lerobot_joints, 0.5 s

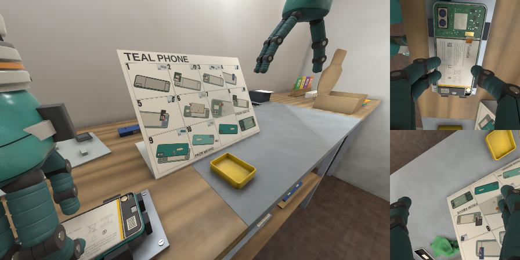R joints 98 71 -68 90 -79 97 132, 510 -282 232, 0 0 -100, 0 100 0, 126, tips 0 -75 146, 12 74 147, -12 74 147. L joints 78 56 -68 135 80 -89 -59, 304 123 67, -2 -1 -100, 90 44 -2, 44, tips 0 33 147, 12 -28 147, -12 -28 147. Torso joints 466. Base. Camera 199 -12 227, 90 -12 -43, -13 -99 0
{"right_j1.pos": 98.1, "right_j2.pos": 71.2, "right_j3.pos": -68.2, "right_j4.pos": 90.5, "right_j5.pos": -79.4, "right_j6.pos": 97.5, "right_j7.pos": 132.2, "right_grip.pos": 100, "right_thumb_x.pos": 0.0, "right_thumb_y.pos": -74.9, "right_thumb_z.pos": 145.6, "right_index_x.pos": 11.5, "right_index_y.pos": 73.6, "right_index_z.pos": 146.7, "right_middle_x.pos": -11.5, "right_middle_y.pos": 73.6, "right_middle_z.pos": 146.7, "left_j1.pos": 77.8, "left_j2.pos": 56.3, "left_j3.pos": -68.3, "left_j4.pos": 135.2, "left_j5.pos": 80.2, "left_j6.pos": -89.5, "left_j7.pos": -59.5, "left_grip.pos": 35, "left_thumb_x.pos": 0.0, "left_thumb_y.pos": 32.5, "left_thumb_z.pos": 146.6, "left_index_x.pos": 11.5, "left_index_y.pos": -28.3, "left_index_z.pos": 146.9, "left_middle_x.pos": -11.5, "left_middle_y.pos": -28.1, "left_middle_z.pos": 147.0, "t1.pos": 465.9, "forward.pos": 0.0, "left.pos": 0.0, "turn_left.pos": 0.0}

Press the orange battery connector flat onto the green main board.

{"right_j1.pos": 97.9, "right_j2.pos": 71.1, "right_j3.pos": -68.3, "right_j4.pos": 90.3, "right_j5.pos": -79.4, "right_j6.pos": 97.4, "right_j7.pos": 132.1, "right_grip.pos": 100, "right_thumb_x.pos": 0.0, "right_thumb_y.pos": -74.9, "right_thumb_z.pos": 145.6, "right_index_x.pos": 11.5, "right_index_y.pos": 73.6, "right_index_z.pos": 146.7, "right_middle_x.pos": -11.5, "right_middle_y.pos": 73.6, "right_middle_z.pos": 146.7, "left_j1.pos": 74.0, "left_j2.pos": 64.0, "left_j3.pos": -67.2, "left_j4.pos": 141.6, "left_j5.pos": 81.2, "left_j6.pos": -87.2, "left_j7.pos": -61.0, "left_grip.pos": 32, "left_thumb_x.pos": 0.0, "left_thumb_y.pos": 29.1, "left_thumb_z.pos": 145.3, "left_index_x.pos": 11.5, "left_index_y.pos": -27.4, "left_index_z.pos": 146.8, "left_middle_x.pos": -11.5, "left_middle_y.pos": -28.4, "left_middle_z.pos": 147.0, "t1.pos": 466.0, "forward.pos": -0.2, "left.pos": -0.1, "turn_left.pos": 0.0}
